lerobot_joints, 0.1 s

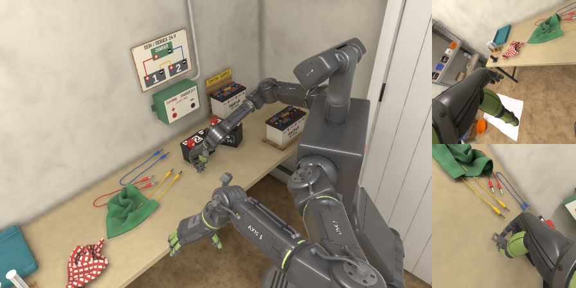R joints 78 30 -104 86 42 -53 74, 581 -114 59, 0 -1 -100, 100 7 0, 7, tips 15 30 124, 16 59 126, 6 45 64, -10 42 58, -22 41 52. L joints 60 118 -48 142 81 -64 52, 299 401 304, -1 1 -100, -96 -29 1, 96, tips 15 12 123, 21 -106 124, 4 -106 125, -13 -107 122, -28 -104 102. Torso joints 447. Base. Camera -21 816 1040, 37 -70 -61, -91 -40 -10
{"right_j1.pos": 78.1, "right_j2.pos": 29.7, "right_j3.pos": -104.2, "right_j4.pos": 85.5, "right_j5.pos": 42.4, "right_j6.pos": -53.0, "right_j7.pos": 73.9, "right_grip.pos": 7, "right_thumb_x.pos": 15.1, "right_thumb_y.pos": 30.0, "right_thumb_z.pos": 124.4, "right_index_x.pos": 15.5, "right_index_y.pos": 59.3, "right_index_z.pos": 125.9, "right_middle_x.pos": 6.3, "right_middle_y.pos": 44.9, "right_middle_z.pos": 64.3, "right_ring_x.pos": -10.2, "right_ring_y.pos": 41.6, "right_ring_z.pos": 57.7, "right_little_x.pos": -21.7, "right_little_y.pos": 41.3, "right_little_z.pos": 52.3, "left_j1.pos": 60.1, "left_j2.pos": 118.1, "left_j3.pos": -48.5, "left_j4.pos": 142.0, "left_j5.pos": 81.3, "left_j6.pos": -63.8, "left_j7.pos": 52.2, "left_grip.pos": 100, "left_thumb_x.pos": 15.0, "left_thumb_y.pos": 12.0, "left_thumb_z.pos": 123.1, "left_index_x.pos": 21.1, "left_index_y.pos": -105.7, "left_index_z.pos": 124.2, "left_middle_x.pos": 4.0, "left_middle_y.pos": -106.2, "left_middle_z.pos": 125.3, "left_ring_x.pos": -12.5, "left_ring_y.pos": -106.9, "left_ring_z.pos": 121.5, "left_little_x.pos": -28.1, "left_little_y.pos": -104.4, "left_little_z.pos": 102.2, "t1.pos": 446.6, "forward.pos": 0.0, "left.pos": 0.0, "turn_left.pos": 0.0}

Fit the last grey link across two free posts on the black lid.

{"right_j1.pos": 83.3, "right_j2.pos": 32.1, "right_j3.pos": -101.6, "right_j4.pos": 90.5, "right_j5.pos": 48.0, "right_j6.pos": -57.9, "right_j7.pos": 70.6, "right_grip.pos": 0, "right_thumb_x.pos": 15.9, "right_thumb_y.pos": 38.4, "right_thumb_z.pos": 121.9, "right_index_x.pos": 16.8, "right_index_y.pos": 50.2, "right_index_z.pos": 123.1, "right_middle_x.pos": 6.3, "right_middle_y.pos": 44.8, "right_middle_z.pos": 64.0, "right_ring_x.pos": -10.4, "right_ring_y.pos": 41.8, "right_ring_z.pos": 57.6, "right_little_x.pos": -21.3, "right_little_y.pos": 40.9, "right_little_z.pos": 52.5, "left_j1.pos": 60.1, "left_j2.pos": 118.2, "left_j3.pos": -48.9, "left_j4.pos": 142.1, "left_j5.pos": 80.8, "left_j6.pos": -63.5, "left_j7.pos": 52.4, "left_grip.pos": 100, "left_thumb_x.pos": 15.0, "left_thumb_y.pos": 12.0, "left_thumb_z.pos": 123.1, "left_index_x.pos": 21.1, "left_index_y.pos": -105.6, "left_index_z.pos": 124.2, "left_middle_x.pos": 4.0, "left_middle_y.pos": -106.2, "left_middle_z.pos": 125.3, "left_ring_x.pos": -12.6, "left_ring_y.pos": -106.9, "left_ring_z.pos": 121.5, "left_little_x.pos": -28.2, "left_little_y.pos": -104.3, "left_little_z.pos": 102.2, "t1.pos": 448.4, "forward.pos": 0.0, "left.pos": 0.0, "turn_left.pos": 0.0}
